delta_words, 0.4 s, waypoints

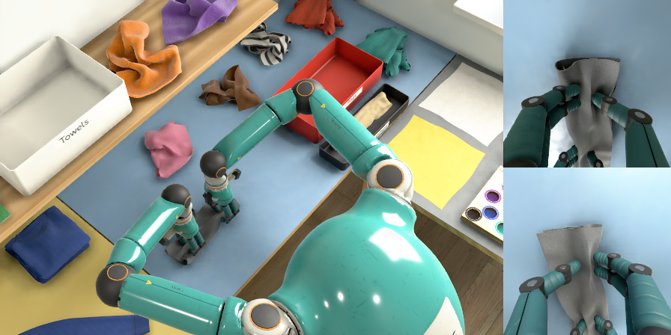R -146 1599 958, 1 100 -2, 75 -2 -66, 18, tips 0 -18 142, 12 17 144, -12 18 144. L -236 1598 858, 1 100 -1, -76 2 65, 16, tips 0 15 143, 12 -18 145, -12 -16 145. Base. Camera 1614, -3 82 57, 100 4 0

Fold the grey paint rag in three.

R right 1 down 4 near 1 tipright 1 close 18t500507499i500493499m500492500 L down 4 tipaway 0 close 1t500499500i500502500m500502500 B500500500
